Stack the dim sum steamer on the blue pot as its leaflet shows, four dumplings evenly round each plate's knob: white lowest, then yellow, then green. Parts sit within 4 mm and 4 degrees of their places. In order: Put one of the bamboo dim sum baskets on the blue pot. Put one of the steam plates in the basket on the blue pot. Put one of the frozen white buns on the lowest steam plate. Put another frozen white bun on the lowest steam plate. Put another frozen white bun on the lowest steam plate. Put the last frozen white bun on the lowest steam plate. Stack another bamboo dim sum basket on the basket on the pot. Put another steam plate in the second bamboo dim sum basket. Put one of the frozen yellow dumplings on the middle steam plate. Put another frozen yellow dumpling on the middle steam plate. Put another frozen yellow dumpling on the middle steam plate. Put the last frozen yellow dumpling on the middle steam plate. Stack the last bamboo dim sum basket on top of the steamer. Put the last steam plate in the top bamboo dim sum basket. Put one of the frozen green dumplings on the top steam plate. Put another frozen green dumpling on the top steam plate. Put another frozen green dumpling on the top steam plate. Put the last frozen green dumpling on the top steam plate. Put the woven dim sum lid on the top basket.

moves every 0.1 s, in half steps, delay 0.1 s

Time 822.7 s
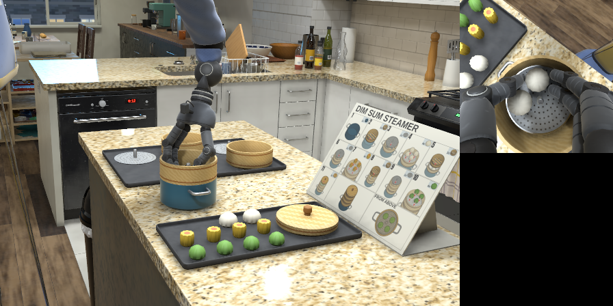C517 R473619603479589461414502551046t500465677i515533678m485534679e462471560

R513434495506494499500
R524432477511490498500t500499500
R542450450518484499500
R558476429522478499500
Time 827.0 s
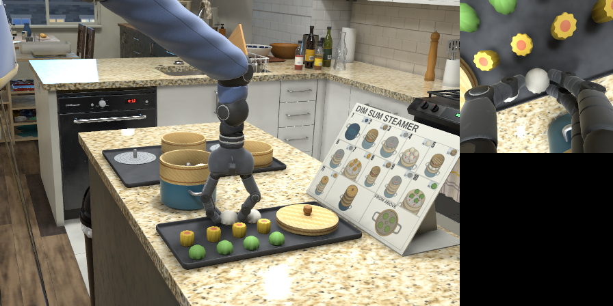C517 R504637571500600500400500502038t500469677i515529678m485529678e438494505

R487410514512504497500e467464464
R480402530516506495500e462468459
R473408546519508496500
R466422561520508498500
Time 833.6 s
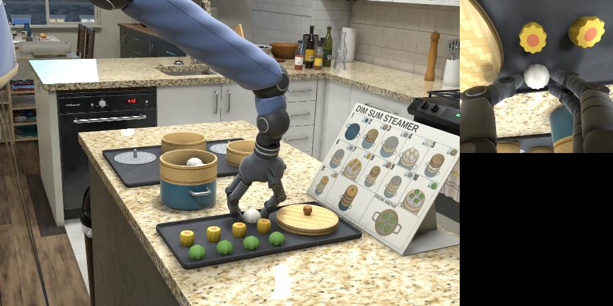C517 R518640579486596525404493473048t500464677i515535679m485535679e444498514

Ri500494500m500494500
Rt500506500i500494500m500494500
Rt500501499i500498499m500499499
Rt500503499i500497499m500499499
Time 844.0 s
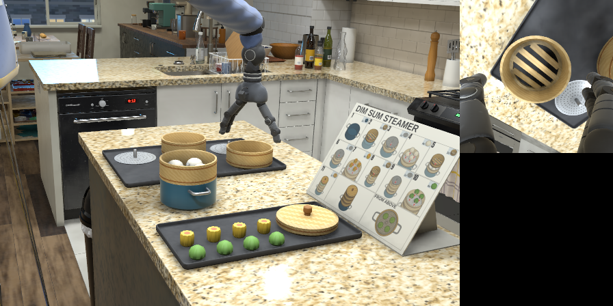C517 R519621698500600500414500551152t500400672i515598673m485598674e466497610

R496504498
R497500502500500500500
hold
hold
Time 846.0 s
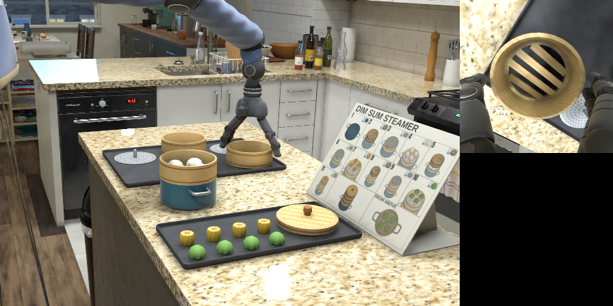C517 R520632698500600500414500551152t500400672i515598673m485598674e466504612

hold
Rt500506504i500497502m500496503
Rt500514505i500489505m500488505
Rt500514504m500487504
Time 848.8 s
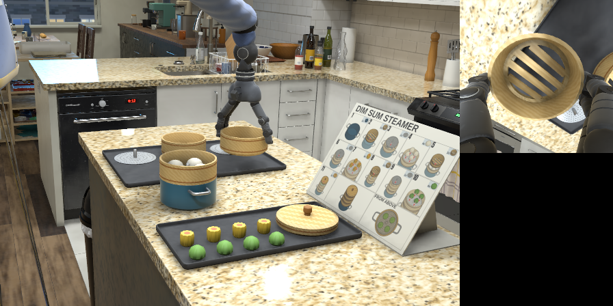C517 R514618687501600500414501551152t500409677i515584678m485583678e468493594

R448448412e490438411
R446452411t500511504i500489503m500489503e485440411
R445454410e480454403
R444458405
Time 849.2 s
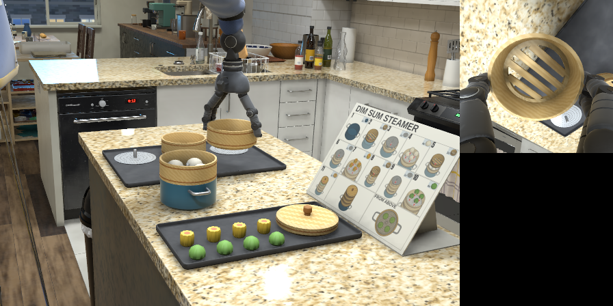C517 R502607666501600500414501551152t500409677i515584678m485583678e466481573

R446460404
R446464404
R446464404e464480398
R443468403e461480405
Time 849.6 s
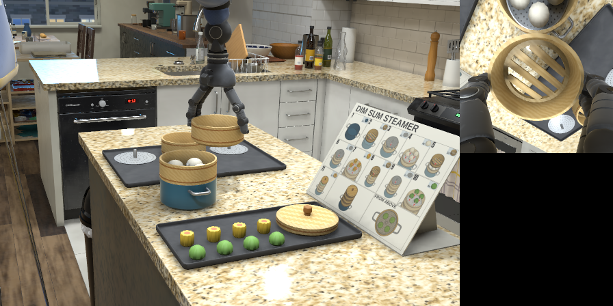C517 R493600647501600500414501551152t500409677i515583678m485583678e460475551

R442470404e455484399
R442478404e452494403
R444486405e450498406
R452504417
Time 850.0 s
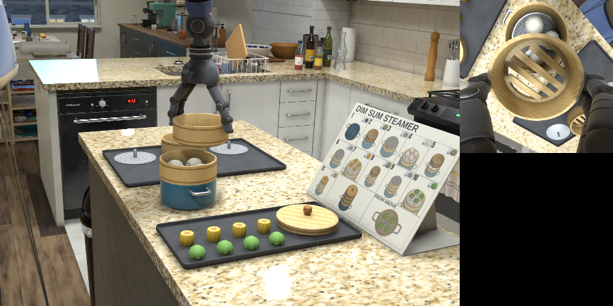C517 R480594624501600500414501551152t500409677i515583678m485583678e450471529

R462518434
R478528462
R491528489
R497520502
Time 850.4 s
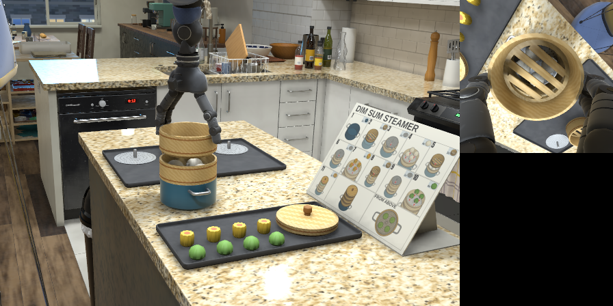C517 R474598612500600500414500551152t500409677i515583678m485583678e443473516

hold
hold
hold
hold
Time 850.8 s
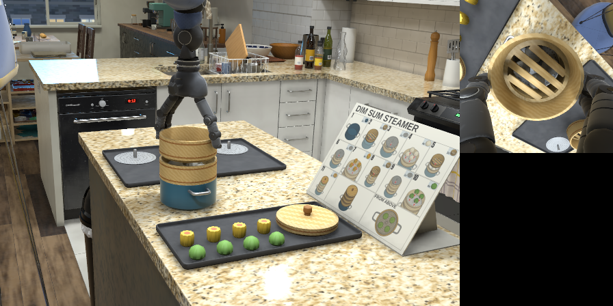C517 R474600612500600500414500551152t500409677i515583678m485583678e444475516

hold
R499496503t500510504
hold
R499496503
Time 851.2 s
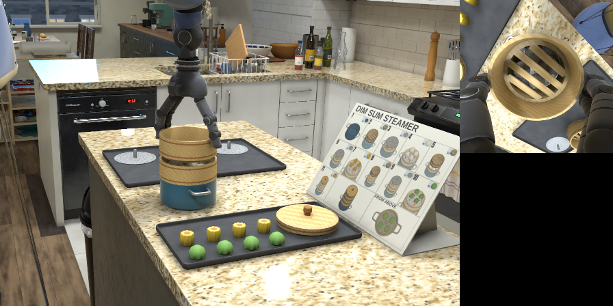C517 R474600612500600500414500551152t500408676i515583678m485583678e444475516

hold
hold
hold
R497498502499502498500
R495502503498500497500
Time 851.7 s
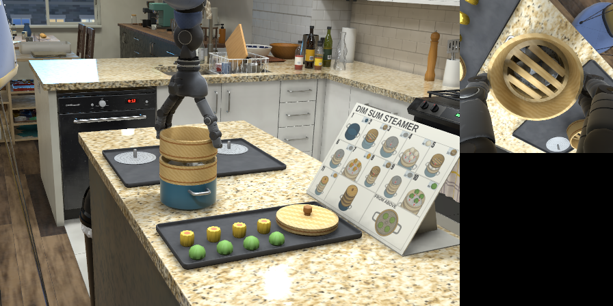C517 R474600612500600500414500551152t500408676i515583678m485583678e444475516

R495506503498500497500
R497508502
R497508499499500498500
R497508499
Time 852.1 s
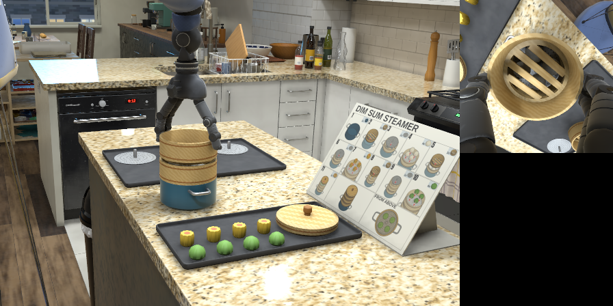C517 R474602612502600499414502551152t500408676i515583678m485583678e444476517

R497508502
R497506502
R497502502
hold
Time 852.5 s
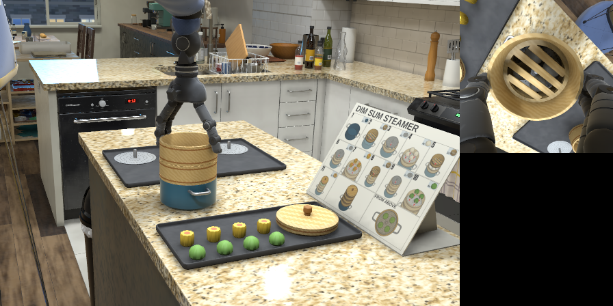C517 R474604612502600499414503551152t500408676i515583678m485583678e445477517

hold
R497500502t500506502i500495501m500495501
Rt500501500i500500501m500500501
Rt500499500i500502500m500502500
Rt500497499i500503500m500503500
Rt500496498i500503500m500503500
Rt500493496i500510497m500510497
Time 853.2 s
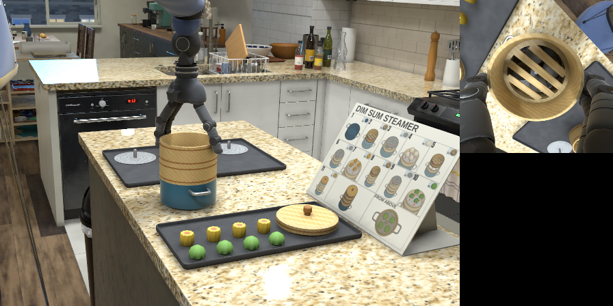C517 R474605612502600499414503551152t500405675i515586678m485586678e445477517

Rt500495497
Rt500500499
Rt500503501
Rt500503502
hold
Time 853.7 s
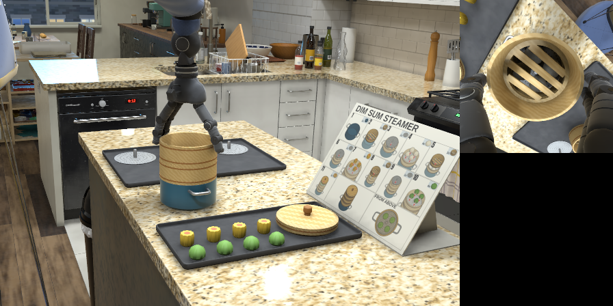C517 R474605612502600499414503551152t500402673i515595675m485595675e445477517

hold
hold
hold
R497474502e494486494
R495450507e493472495
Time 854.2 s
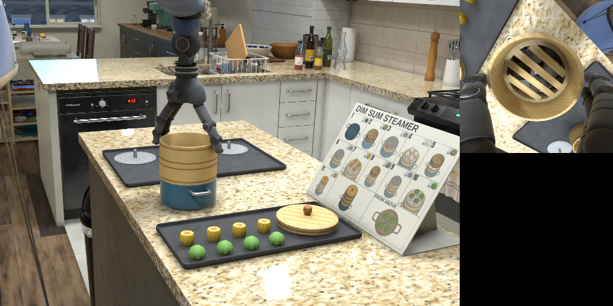C517 R474605612502600499414503551152t500403674i515595675m485595675e445477517

R483436531e501466509
R468438556t500505503i500497502m500497502e514468531
R456456584t500513503i500490503m500490503e529458562
R451480598t500513502i500489503m500489503e538454584
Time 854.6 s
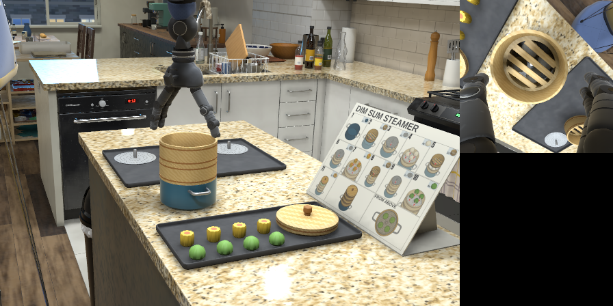C517 R471594617503600499414503551152t500404675i515595676m485594676e445470520

R445502604i500490501m500490501e542474591
R445510600501500502500t500504499i500488500m500488500e539498586
R444516598t500507500i500489500m500489500e539512586
R444520598t500507500i500489500m500489500e539520591
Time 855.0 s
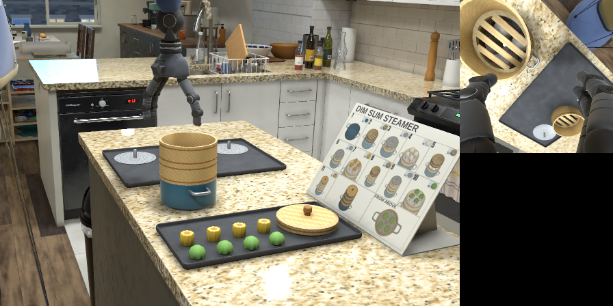C517 R461592635503600498414503551142t500417677i515582678m485582678e454464540

R446524599t500507500i500489500m500489500e537526594
R446528599t500507500i500489500m500489500e533530596
R446530599501500502500t500507500i500489500m500489500e529530597
R446532599t500508500i500488500m500489500e525534599
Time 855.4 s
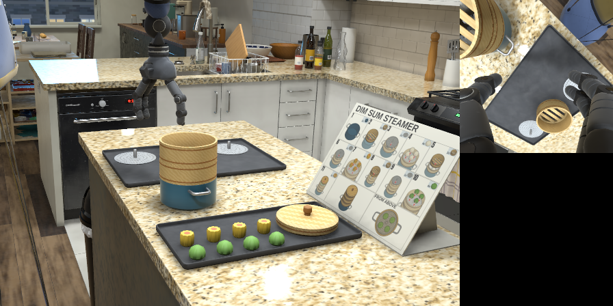C517 R448598658502600498414503551116t500427677i515565678m485565678e462468562

R447534596503498501500t500508500i500488500m500489500e519536600
R449538595t500509500i500488500m500489500e515538598
R448542593t500509500i500488500m500488500e512546600
R450544592t500509500i500488500m500488500e507548600
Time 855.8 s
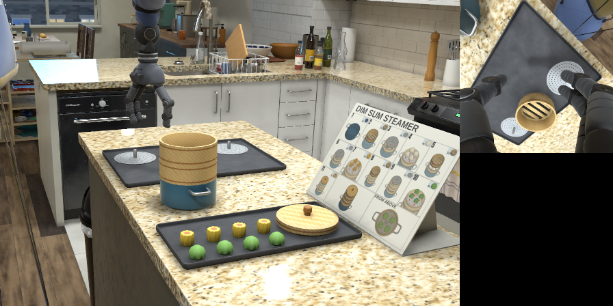C517 R437606678501600499414502551092t500437677i515551678m485552678e466474586

R451550591t500509500i500488500m500488500e504550595
R453556583t500509500i500488500m500488500e498556592
R460558567t500511500i500488500m500487500e497554571
R473558548503500501500t500512500i500489500m500488500e496552549
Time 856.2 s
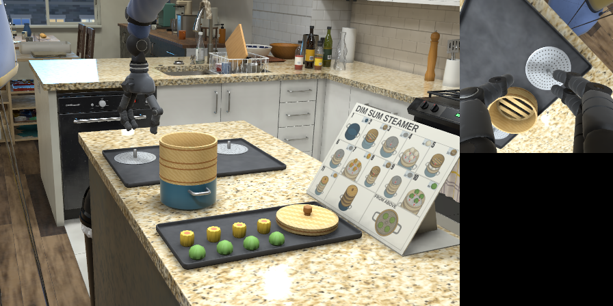C517 R428615695501600499414501551069t500447677i515538678m485539678e466484609

R485550525t500512500i500494500m500494500e499544522
R492538507t500513500i500496500m500496500
R498518501t500513500
Rt500503499i500497499m500497499
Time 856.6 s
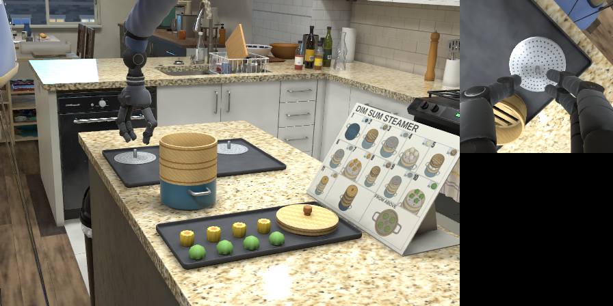C517 R423628703500600500414500551041t500464677i515527678m485527678e465493616

Rt500507497i500493498m500493498
Rt500503500i500501500m500500499
R497500502i500498501m500497501
R498514501t500502501i500498501
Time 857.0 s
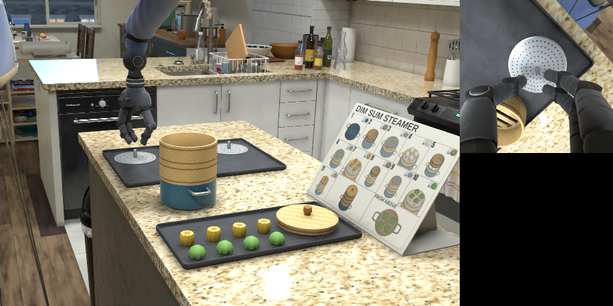C517 R423629703500600500414500551027t500472676i515522677m485522677e465494616

R498528501t500505500i500497500
R497536499t500502500m500499500
R497534502t500504499i500497499m500496499
R497528502t500501500i500499500m500499500
